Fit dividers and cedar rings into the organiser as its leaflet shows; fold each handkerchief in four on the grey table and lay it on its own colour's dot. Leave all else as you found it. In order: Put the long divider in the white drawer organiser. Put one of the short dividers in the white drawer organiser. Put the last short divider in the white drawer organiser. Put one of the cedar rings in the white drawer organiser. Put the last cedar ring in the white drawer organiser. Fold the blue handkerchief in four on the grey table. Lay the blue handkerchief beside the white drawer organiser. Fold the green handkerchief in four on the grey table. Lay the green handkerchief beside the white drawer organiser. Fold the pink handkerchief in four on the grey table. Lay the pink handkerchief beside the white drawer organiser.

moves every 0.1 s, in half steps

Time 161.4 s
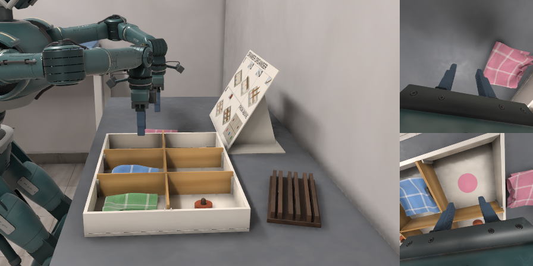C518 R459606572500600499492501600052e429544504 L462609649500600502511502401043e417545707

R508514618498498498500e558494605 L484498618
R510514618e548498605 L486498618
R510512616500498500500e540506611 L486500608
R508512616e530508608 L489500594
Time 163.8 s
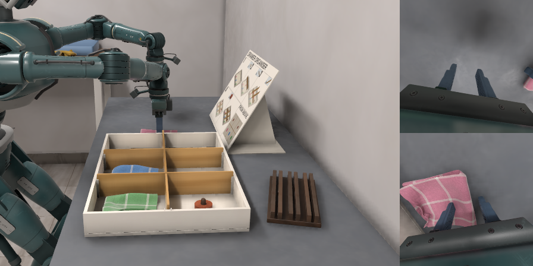C518 R466628629501600497490503599052e443556561 L458609686500600500511500401043e396547727

hold
hold
R500506500
R500508500
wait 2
R500508500500502502460
R500508500500502502460
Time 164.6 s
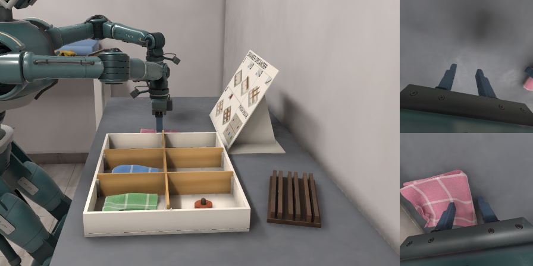C518 R466628629500600496490504599045e443556561 L458609686500600500511500401043e396547727

R500508500500500500460
R498508502500498500460
R498508502
hold
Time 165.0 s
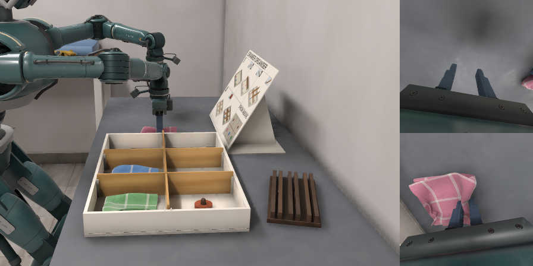C518 R466628629501600496490504599010e443556562 L458609686500600500511500401043e396547727

hold
hold
hold
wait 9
R498490492
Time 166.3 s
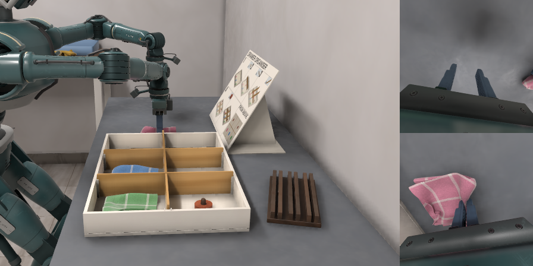C518 R466628629501600496490504599004e443556562 L458609686500600500511500401043e396547727

R498468486
R502438480502500500500
R502418476
R502408474502500500500
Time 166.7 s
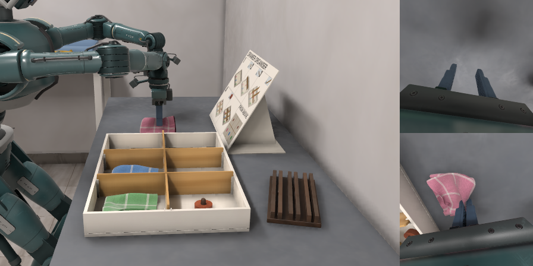C518 R466616625501600497490503599003e443550556 L458609686500600500511500401043e396547727

R502406474502500502500
R502406472502500502500e494448472
R500408470
R497412462502500500500
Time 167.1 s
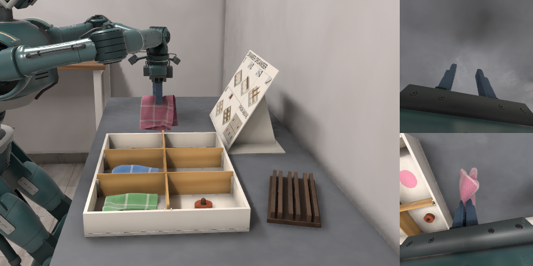C518 R467595618500600499490501599003e442539548 L458609686500600500511500401043e396547727

R491418450
R481436428496500500500
R469460408492500500500
R464482393490500500500
